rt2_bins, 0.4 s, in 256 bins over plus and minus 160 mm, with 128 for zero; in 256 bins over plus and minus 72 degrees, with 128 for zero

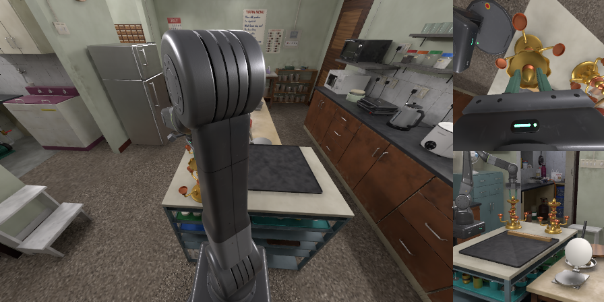R 415 169 234, 0 0 -100, 80 60 0, 33. Base. Camera -83 7 679, 79 6 -61, 7 -100 0

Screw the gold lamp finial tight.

0 128 128 128 128 128 219 178 128 128 128
